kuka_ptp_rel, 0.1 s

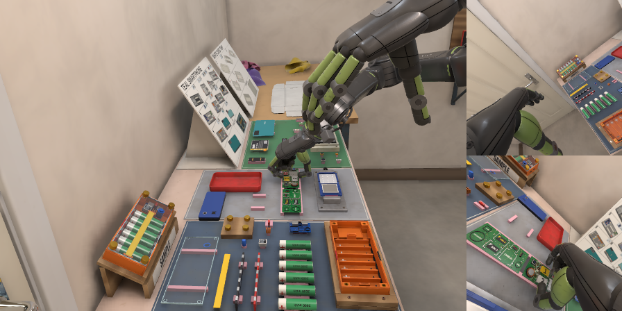R joints 69 57 -84 113 -141 68 -116, 503 -241 856, 1 -6 -100, 100 -1 1, 23, tips 16 21 106, 16 73 108, 6 43 74, -10 40 66, -22 39 59. L joints 126 63 -82 111 92 -97 48, 419 274 1215, 0 0 -100, -100 0 0, 96, tips 15 12 123, 21 -106 124, 4 -106 125, -13 -107 122, -28 -104 102. Torso joints 398. Base. Camera 507 700 1368, 14 -90 -42, -99 -12 -7

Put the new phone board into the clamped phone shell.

R: PTP_REL {A1 -0.53, A2 -2.20, A3 0.62, A4 0.32, A5 -0.52, A6 0.28, A7 2.63}
R: GRIP(21.4)
R: SET_thumb({thumb_x -0.1, thumb_y 2.8, thumb_z -1.0})
R: SET_index({index_x 0.1, index_y -4.7, index_z -1.4})
R: SET_ring({ring_x 0.0, ring_y 0.0, ring_z -1.4})
R: SET_little({little_x 0.9, little_y -0.2, little_z -1.4})
